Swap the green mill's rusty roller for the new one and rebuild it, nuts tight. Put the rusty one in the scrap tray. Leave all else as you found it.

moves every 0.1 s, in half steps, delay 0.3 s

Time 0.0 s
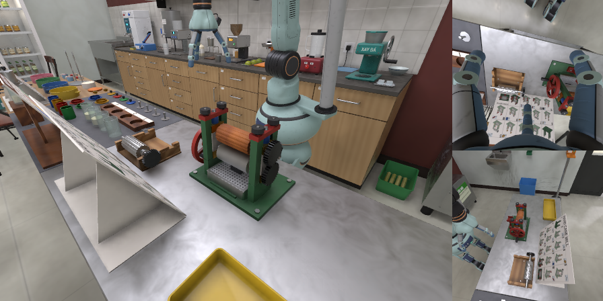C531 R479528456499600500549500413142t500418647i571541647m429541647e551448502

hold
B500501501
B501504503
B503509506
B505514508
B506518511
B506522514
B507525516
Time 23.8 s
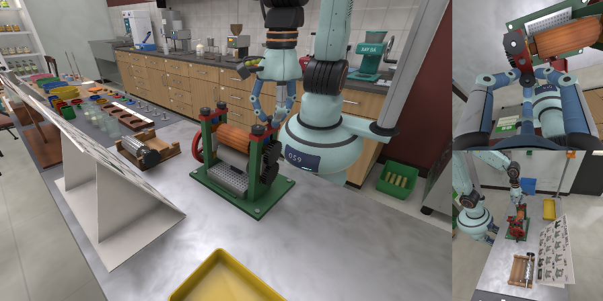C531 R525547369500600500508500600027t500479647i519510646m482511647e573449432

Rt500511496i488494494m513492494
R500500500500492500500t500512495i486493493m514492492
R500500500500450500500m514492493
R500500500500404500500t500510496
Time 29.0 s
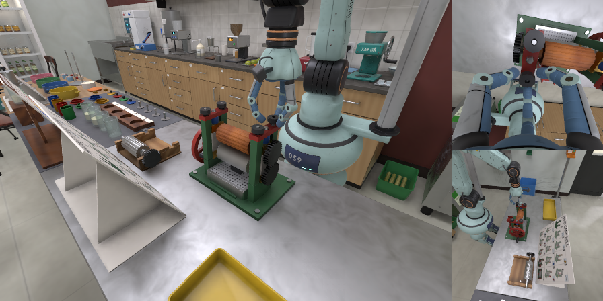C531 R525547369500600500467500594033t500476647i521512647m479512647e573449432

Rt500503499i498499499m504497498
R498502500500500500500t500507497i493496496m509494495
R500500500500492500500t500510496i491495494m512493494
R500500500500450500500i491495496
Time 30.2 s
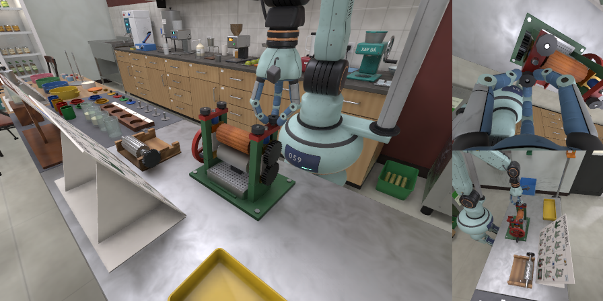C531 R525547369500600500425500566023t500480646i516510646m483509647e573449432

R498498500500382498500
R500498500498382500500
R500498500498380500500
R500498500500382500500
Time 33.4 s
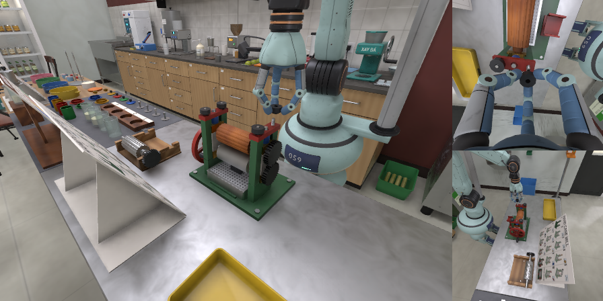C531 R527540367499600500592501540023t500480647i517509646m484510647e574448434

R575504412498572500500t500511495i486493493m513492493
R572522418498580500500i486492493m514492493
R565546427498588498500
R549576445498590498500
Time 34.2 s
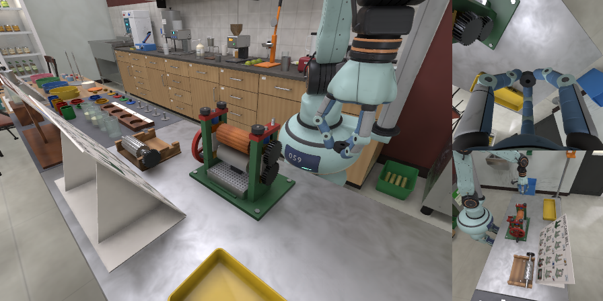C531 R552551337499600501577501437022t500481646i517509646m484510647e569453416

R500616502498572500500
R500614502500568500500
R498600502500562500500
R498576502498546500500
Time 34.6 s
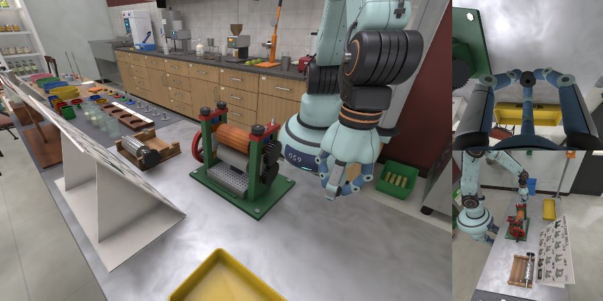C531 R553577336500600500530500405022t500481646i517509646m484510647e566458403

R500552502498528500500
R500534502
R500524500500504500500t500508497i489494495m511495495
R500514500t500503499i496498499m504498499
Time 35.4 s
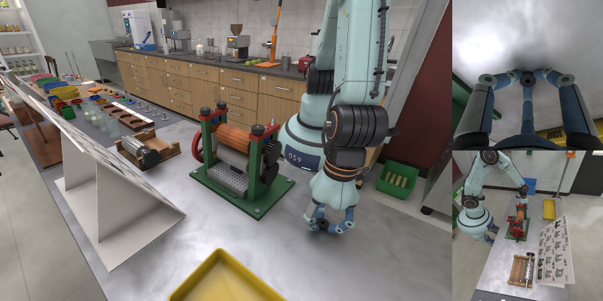C531 R553600336500600500486500401023t500480647i518510646m484510646e562469388

Rt500497500m495503501
Rt500497500m495503501
Rt500497500i502502500m494503501
R500498500t500497501i503502501m494503502
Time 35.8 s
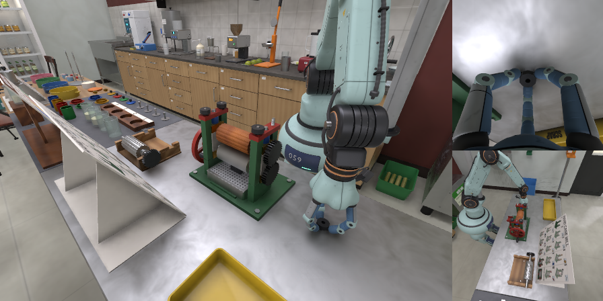C531 R553600336500600500486500401027t500478646i520511646m483510646e562469388

R500476500500502500500m494503502
R500450500500512500500t500497500i503501500m492504501
R500424500500544500500t500498500i501501500m498501500
R500408500500574500500t500499500i501501500
R500394500500592500500m502499499
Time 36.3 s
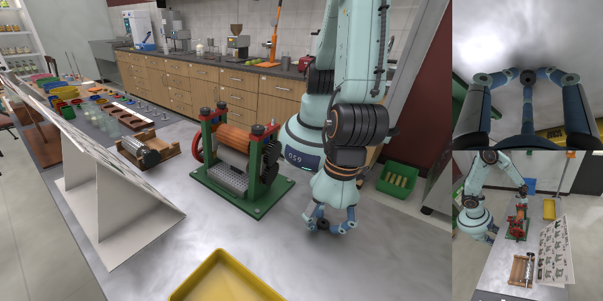C531 R553598336500600500486500401036t500474647i522513646m477513647e562468389

R500388500502600500500
R500384498502604500500
R498388500502604500500
R496390500502604500500
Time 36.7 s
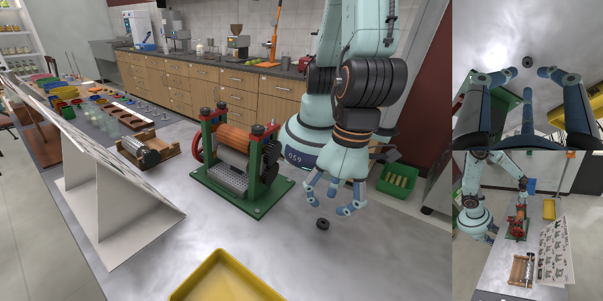C531 R553579336500600499441500419040t500473647i523514646m475515647e565459401

R492398503502602500500
R476416513502602500500
R455438525502604500500
R429462536502604500500
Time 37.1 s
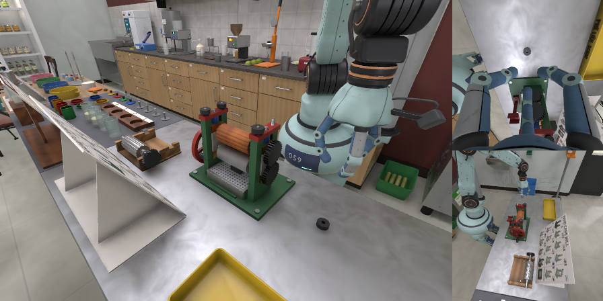C531 R553554336500600499401500486039t500473647i524514646m476514646e568454413

R412484546500604500500
R401496551502604502500
R401500553502602502500
R403502551502598502500
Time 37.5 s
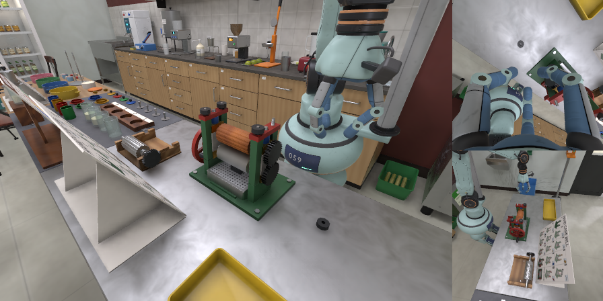C531 R544539342501600500420500559039t500473647i524514646m476514646e569451420

R416506544502588502500
R446514528502568502500
R472520515502546502500
R489516505502522502500
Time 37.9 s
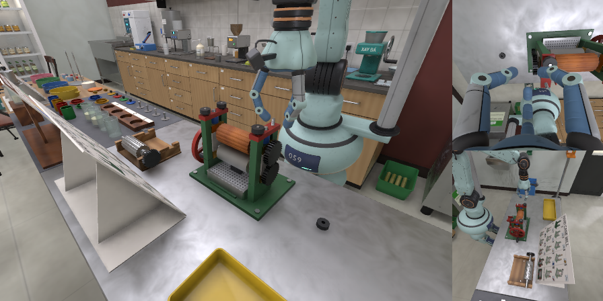C531 R522539353501600500484501599039t500473647i524514646m476514646e567451423

hold
hold
R500500500
hold
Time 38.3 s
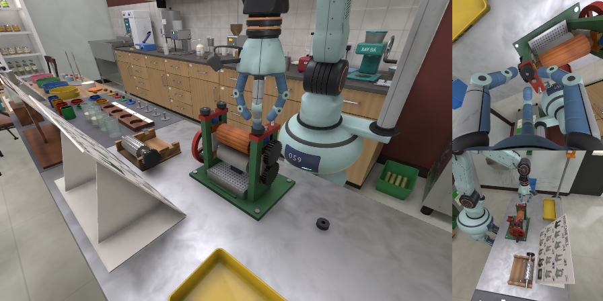C531 R515542357500600500521500598039t500473647i524514646m476514646e565452422

hold
R500510500
R502520500t500505500i496498500m504498500
R502524500
R502520500498500500500t500505500i496498500
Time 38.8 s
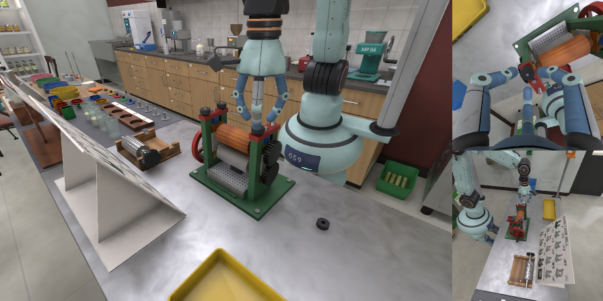C531 R515542357500600500521500598039t500473647i524514646m476514646e565452422

R500512500t500505500i496498500m504498500
Rt500505500i496498500m503498500
Rt500505500i496498500m504498500
Rt500499500i501500500m504497500
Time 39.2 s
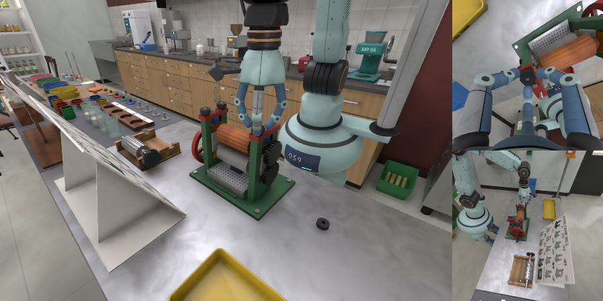C531 R515546357500600500521500598031t500477647i520512646m479512646e564452421

Rt500502499i499499500m500499500
Rt500508497i492495497m506496497
R500502500500492500500t500512495i488493494m510494494
R500502500500450500500t500510496i490494495m509495496
R500500500500404500500t500510495i489492494m510494495
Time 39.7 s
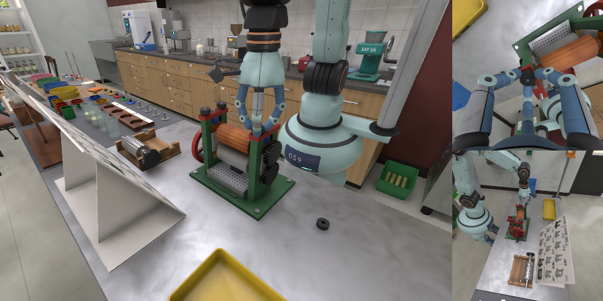C531 R515547357500600499521501598026t500479647i519511647m483510647e564452421

R500500500500384500500t500512495i487491493m512493494
R500500500500382500500t500513494i486490492m514492492
R500500502500380500500t500515493i484489491m516491491
R500500502500380498500t500516493i482488490m518490490
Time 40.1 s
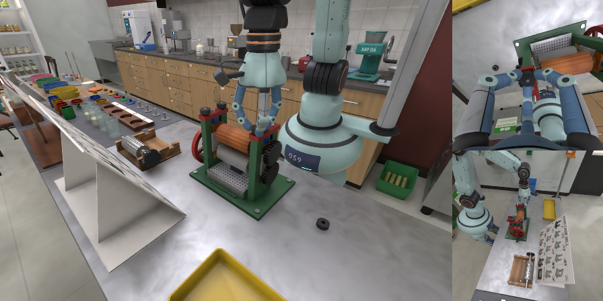C531 R515547357500600500484500599023t500481647i517511646m483510646e564452421

R500500500500380498500
R500500500498382500500
R500500502498382500500i483488490m518491490
R500500502500382500500
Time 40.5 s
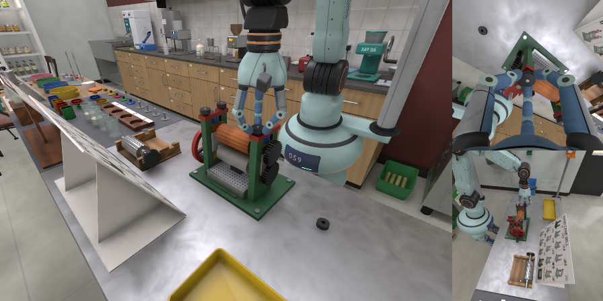C531 R515547357500600500413500549022t500482647i517510646m484510646e564452420

R500500500500380500500
R500500500500382500500
R500500500498382500500
R500500500498382500500
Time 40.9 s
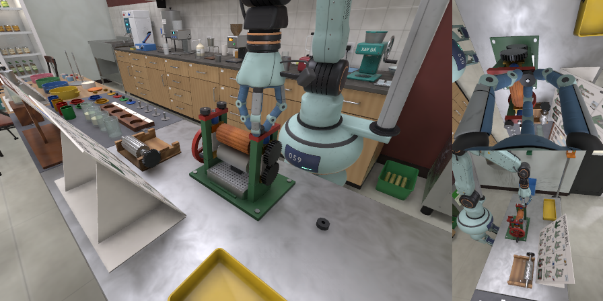C531 R515547357500600500407500463022t500482647i517510646m484510646e564452421

R498500500500380500500
R500500500500380500500
R500500500500384500500
R500500500500382500500
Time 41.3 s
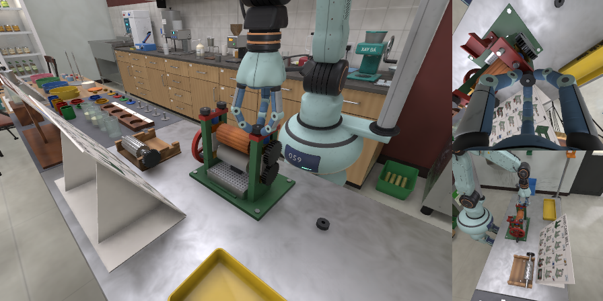C531 R515547357500600499471499404022t500482647i517510646m484510646e564452421

R500500498500380500500
R500500498498382500500
R500500500498380500500
R500500500500382500500t500512495i486491493m513492494
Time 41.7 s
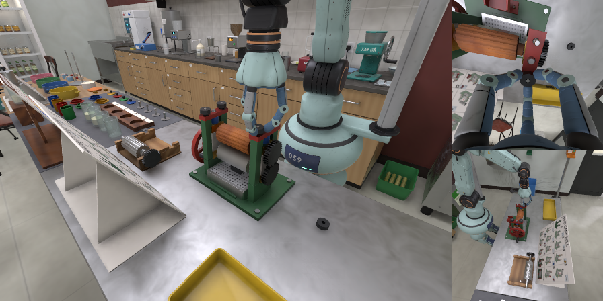C531 R515547357500600500557500418022t500482647i517510646m484510646e564452421

R500500500500382500500t500504498i495497498m505497498
R502500500500396500500t500499500i501500500m499501500
R502500500500480500500t500497500i503501500m498502500
R500500500500570500500t500495500i505502500m496503500
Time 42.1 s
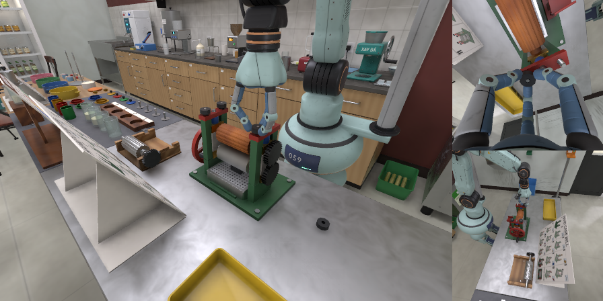C531 R515547357500600500600500493022t500482647i517510646m483510646e564452421

R500500500500610500500t500494500i505503500m495503500
R500500500500616500500t500496500i503501500
R500500500500618500500m499500500
R500500500502618500500
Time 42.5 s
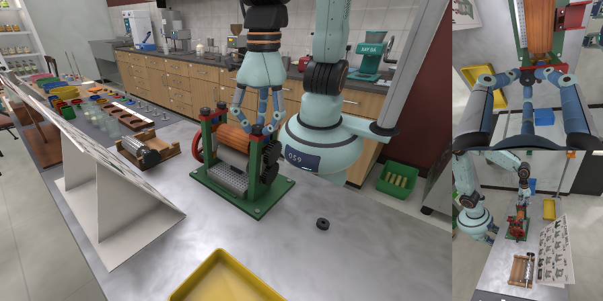C531 R515547357500600500600500509029t500478647i520511647m481512646e564452421

R500500500502618500500
R500500498500618500500
R500500500500620500500
R500500500500620500500
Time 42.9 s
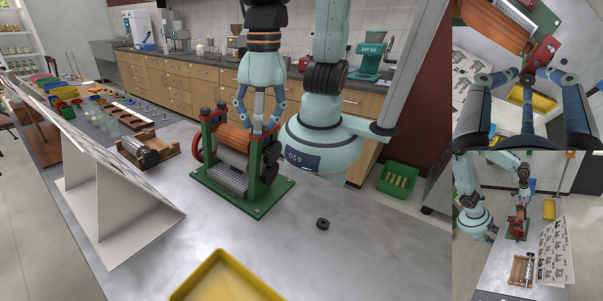C531 R515547357500600500570500428035t500474647i522512646m478513646e564452421

R500500500500618500500
R500500500500616500500
R500500500500620500500
R502502498500620498500
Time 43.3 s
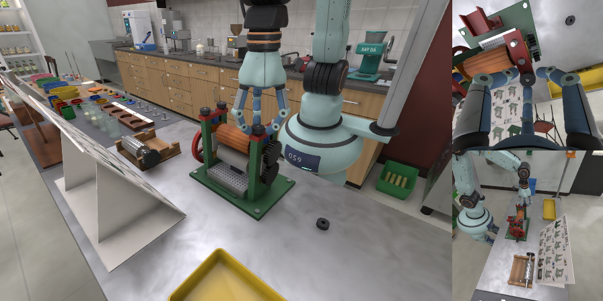C531 R515547357500600500487500401035t500474647i522512646m478513646e564452421

R500502500502618500500
R500502500502620500500
R500500500500618500500
R500500500500618500500
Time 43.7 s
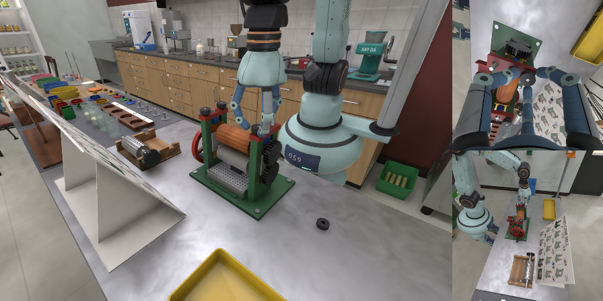C531 R515546357500600499415500448035t500475647i522512646m478513646e564452421

R500500500500618500500
R500500500502616500500
R500500500502616500500
R500500500500618502500t500506499i496498500m503498500
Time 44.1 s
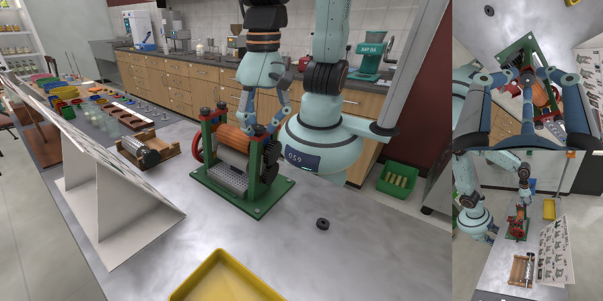C531 R515547357500600500406501535035t500474647i522512646m478513646e564452420

R500500500500620502500
R500500500502610500500t500505500i496498500m503498500
R500500500502568500500t500504500i496498500m503498500
R500500500500524500500t500499500i496498500m503498500
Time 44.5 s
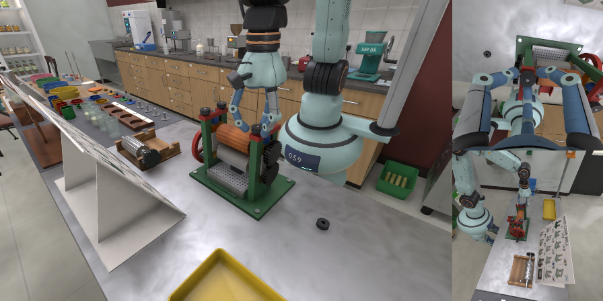C531 R515547357500600500469500595033t500475647i522512646m479512646e564452421

Ri499500500m504498501
Rt500504499i496498498m502499499
R500502500500492500500t500511496i490495495m509495495
R500502500500450500500t500512495i487493493m512494493
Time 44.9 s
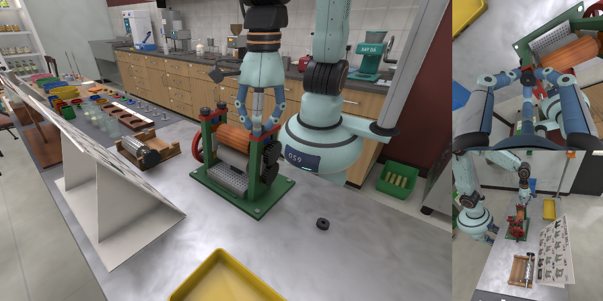C531 R515547357500600500521500598026t500479647i518510647m482510646e564452421

R500500500500406500500t500510496i488493494m511494494
R500500502500386500500m511495495
R500500502498382500500t500510496i488492494m513495494
R500498500498382500500t500511495i487491493m514495493
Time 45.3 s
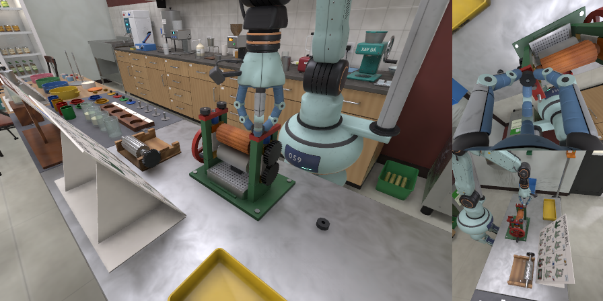C531 R515547357500600500505500600023t500481646i517510646m483509646e564452421

R500498500500382500500i486491493
R500500500500380500500
R500500500500382500500
R500498500498384500500
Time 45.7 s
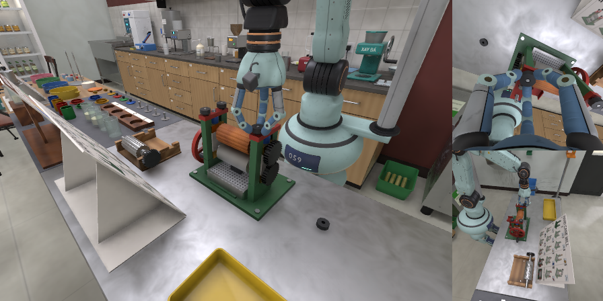C531 R515547357500600499427500568023t500481646i516510646m483509646e564452421

R500500500498382498500
R498500500500382500500
R500498500500380500500i487490493m514496494
R500498500500382500500
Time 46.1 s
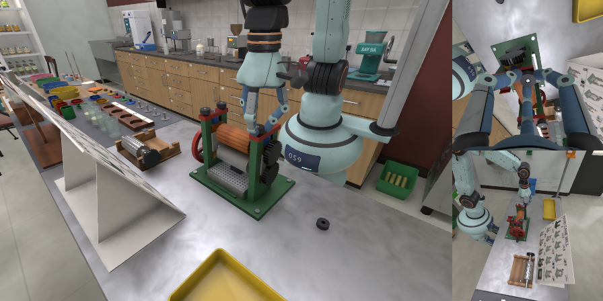C531 R515547357500600499401500484022t500481646i516510646m483509646e564452421

R500500500500382500500
R500500498500380500500
R500500498500380500500
R500500500498382500500
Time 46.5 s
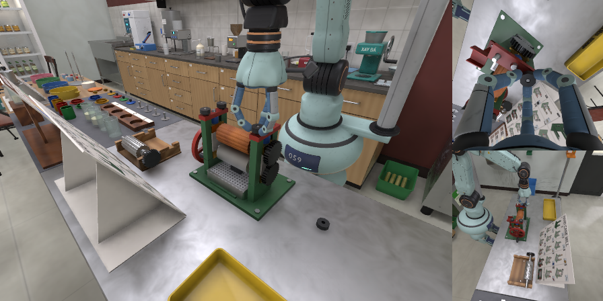C531 R515547357500600500450500413022t500481646i517510646m483509646e564452421

R500500500498380498500
R502500500500380500500
R502500500500380500500
R502498500500382500500
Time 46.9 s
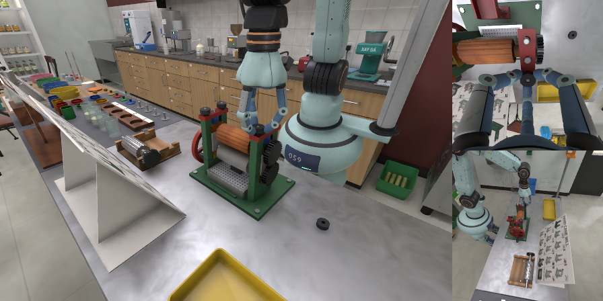C531 R515547357500600499537499407022t500481646i517510646m483509646e564452421

R502500500500382500500t500508497i490493495m511497496
R502500500498382500500t500503499i496498499m504499499
R502500500498398500500t500499500i501500500m499501500
R502500500500482500500t500497500i503501500m497502500
